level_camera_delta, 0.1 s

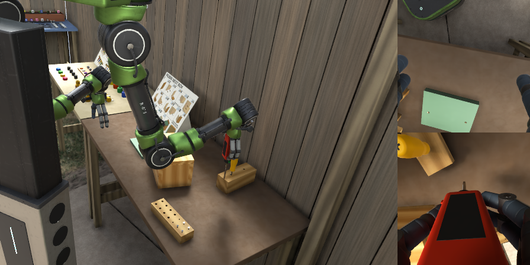R 199 688 1102, 1 100 0, 30 -1 -95, 35, tips 0 -26 144, 12 26 146, -12 26 146. L -403 736 1369, 5 99 -12, -59 13 80, 125, tips 0 72 146, 12 -70 147, -12 -70 147. Base. Camera 1781, 5 48 88, 99 -11 0

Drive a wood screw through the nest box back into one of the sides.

R500499500500500500485t500540478i500466486m500466486 L500499500500500500499t500500500i500500500m500500501 B500500500
